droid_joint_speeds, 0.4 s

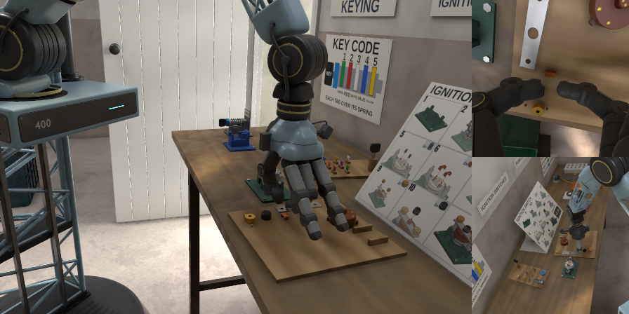R joints -21 37 -15 113 16 33 26, 652 99 40, -2 0 -100, 86 -52 -1, 16, tips 0 -21 158, 30 123 159, 0 18 160, -30 122 159. Torso joints 469. Camera 887 -555 376, -44 83 -33, 88 48 3

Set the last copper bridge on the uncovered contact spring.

[0.02, 0.06, 0.02, -0.01, 0.02, -0.05, -0.02, 0.89, 0.000, 0.000, 0.000, 0.000, 0.000, 0.000, 0.000, 0.000, 0.000, 0.000, 0.000, 0.000, 0.000]
